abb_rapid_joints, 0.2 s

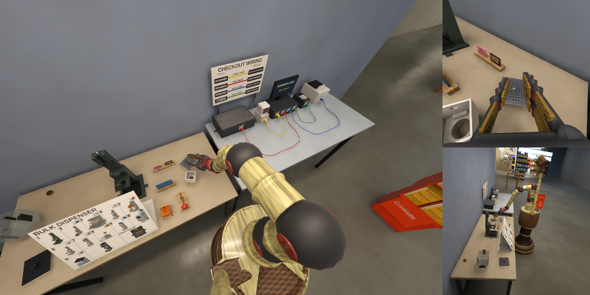R joints -10 -2 96 63 138 41 6, 619 229 823, 65 56 -50, 72 -68 17, 32. Torso joints 234. Base. Camera 46 172 1716, 55 -17 -81, -29 -96 0
MoveAbsJ [-10.0,-1.7,96.3,62.7,138.1,41.5,5.6], vmax, fine, tool0;
g_MoveTo 31.6;
Set_torso [234.4];
Set_base [0.0,0.0,0.0];

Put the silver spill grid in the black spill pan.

MoveAbsJ [-10.9,2.7,96.2,58.6,139.7,41.5,4.7], vmax, fine, tool0;
